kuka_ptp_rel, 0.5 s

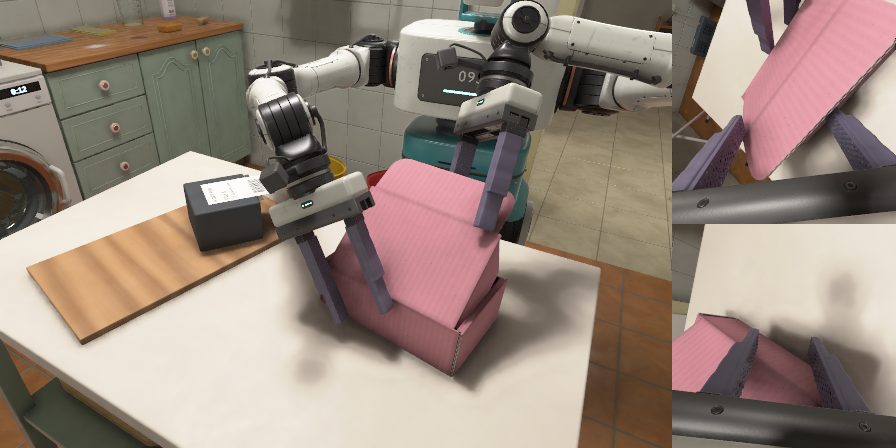R joints 89 19 -79 57 -79 68 37, 658 -27 55, 24 53 -82, 4 -84 -54, 59. L joints 109 28 -86 105 -103 89 18, 535 72 151, 57 -4 -82, -72 -52 -47, 95. Torso joints 197. Base. Camera 1088 117 469, -78 -33 -53, -40 92 2

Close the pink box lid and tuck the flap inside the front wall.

R: PTP_REL {A1 0.01, A2 0.14, A3 0.05, A4 0.33, A5 0.01, A6 -0.13, A7 0.42}
R: GRIP(59.9)
L: PTP_REL {A1 -2.57, A2 -8.61, A3 0.58, A4 -24.20, A5 13.13, A6 6.41, A7 -15.63}
L: GRIP(94.9)
